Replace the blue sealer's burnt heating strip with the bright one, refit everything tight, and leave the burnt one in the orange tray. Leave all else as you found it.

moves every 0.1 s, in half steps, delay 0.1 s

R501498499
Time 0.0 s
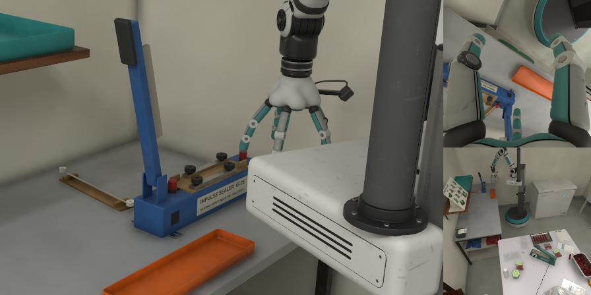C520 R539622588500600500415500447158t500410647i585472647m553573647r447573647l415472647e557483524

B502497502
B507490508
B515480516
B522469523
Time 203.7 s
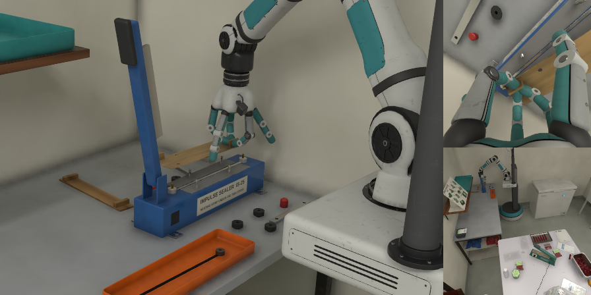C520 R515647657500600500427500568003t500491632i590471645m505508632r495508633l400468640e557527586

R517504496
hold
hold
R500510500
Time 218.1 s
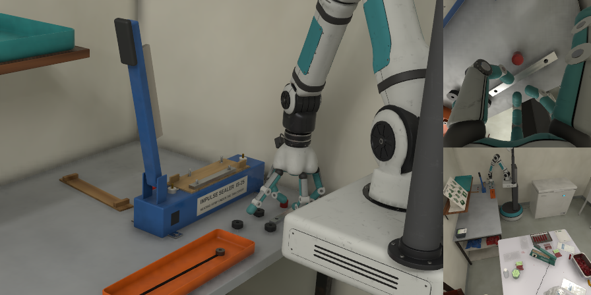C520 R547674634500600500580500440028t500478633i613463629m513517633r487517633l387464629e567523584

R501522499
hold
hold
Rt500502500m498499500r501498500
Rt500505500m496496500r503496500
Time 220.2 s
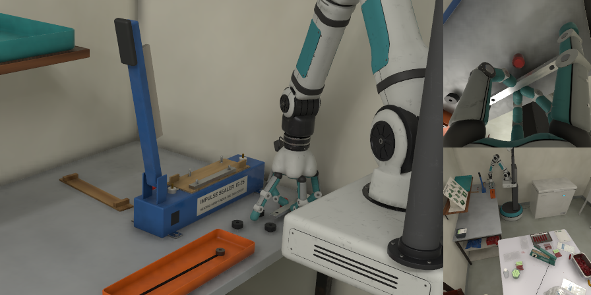C520 R547673634500600500580500440014t500485632i599468640m507513632r492513633l401468640e567524585

R485406505
R465402512i499501501l505501502
R446408519i503499498m498490493l504501502
R424430526
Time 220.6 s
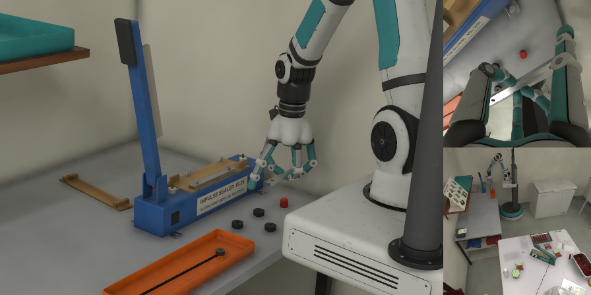C520 R542653635500600500580500440014t500485632i597469642m507513633r492513633l409470644e571517573

R407452533
R397476535
R393490536500500500500r502489493l501500500
R394500535
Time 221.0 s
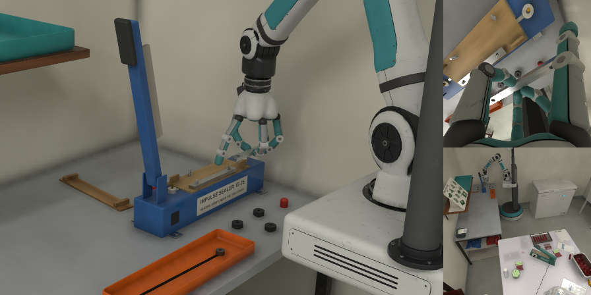C520 R521645642500600500580500440014t500485632i600468640m507513633r492513633l410471645e565518573

R397506535
R415514529
R435518522
R465512512
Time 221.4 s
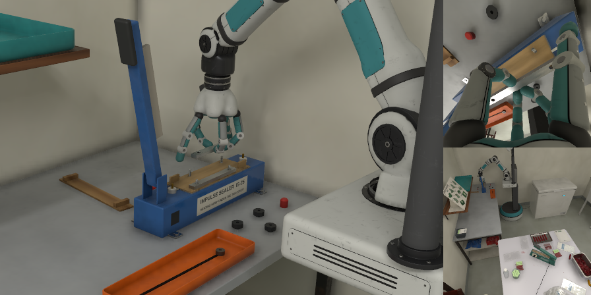C520 R501647649501600500580499440014t500484632i600468640m507512633r492512633l411471645e553526582

R489504504m499489493r501489492
hold
hold
hold
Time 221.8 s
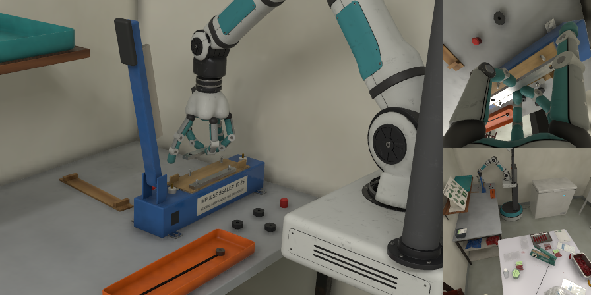C520 R498648651500600500580500440014t500484632i600468640m507512633r492512633l411471645e550529584

R504512498500502500500
R504526498
R504532498
R503532500
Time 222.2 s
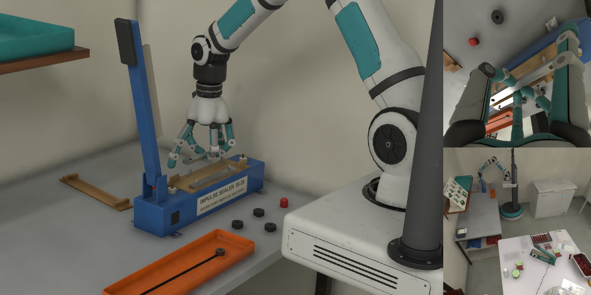C520 R498652650501600500580500440014t500484632i600468640m507512633r492512633l411471645e550530585

R503532500m500489494r500488493
R503528500
R503516500
hold
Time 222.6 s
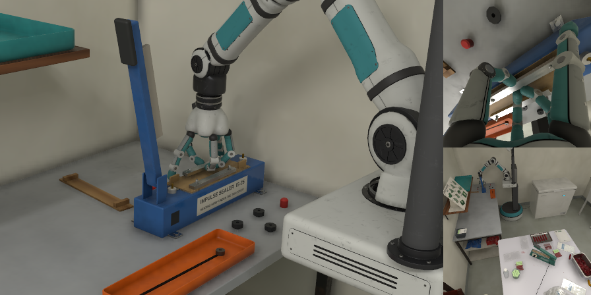C520 R498659650501600500580500440013t500484632i600468640m508512633r492512633l411471645e548533588

hold
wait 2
Rt500508494m500492495r500491495
Rt500503498m500497498r500497498
Rt500499500m500501500r500501500
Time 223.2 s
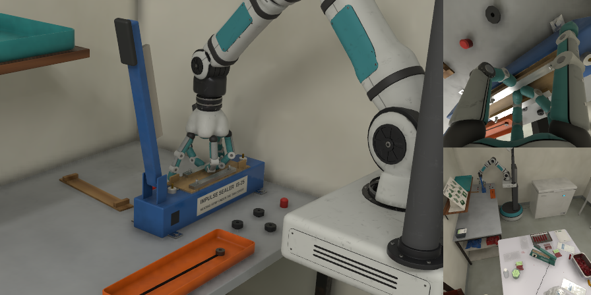C520 R498659650500600500580500440014t500484632i600468640m508512633r492512633l411471645e548533588

Rm501501500
Rt500499500r499501500
Rt500499500m501501500r499501500
Rt500497500m502503500r498503500
Rt500494500i504499497m505506500r495506500l492498496
